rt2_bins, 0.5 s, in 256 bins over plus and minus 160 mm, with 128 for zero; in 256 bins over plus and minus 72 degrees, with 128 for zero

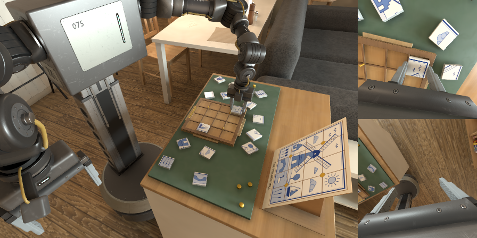R 498 -359 353, 0 0 -100, 0 -100 0, 110. L 476 392 53, 0 0 -100, 96 26 0, 49. Base. Camera 788 -327 724, -51 51 -70, 75 66 -7

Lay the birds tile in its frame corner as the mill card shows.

0 128 128 128 128 128 128 0 128 128 122 128 128 128 106 128 128 128
